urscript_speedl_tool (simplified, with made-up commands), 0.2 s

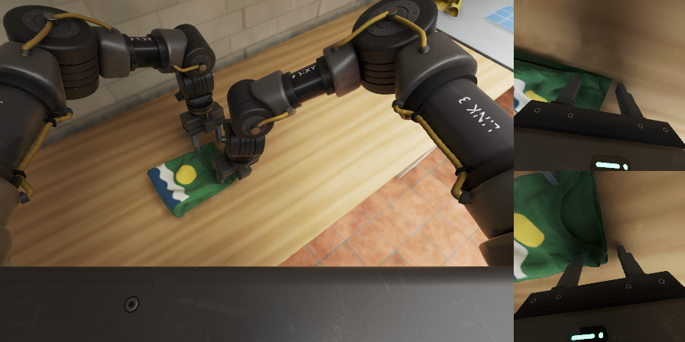R -72 599 332, -22 97 14, 81 10 57, 63. L -148 601 438, 1 98 -20, 81 11 57, 63. Base. Head 0 60. Camera 620, 0 87 50, 100 0 0

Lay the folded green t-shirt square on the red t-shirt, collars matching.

right: speedl(in_tool([-0.002, -0.002, 0.009, 0.04, 0.02, 0.01]), a=5)
right: rq_move(119)
left: speedl(in_tool([0.000, -0.002, 0.003, 0.05, 0.03, -0.01]), a=5)
left: rq_move(119)
set_base([0.000, 0.000, 0.00])
set_head([0.00, 0.00])
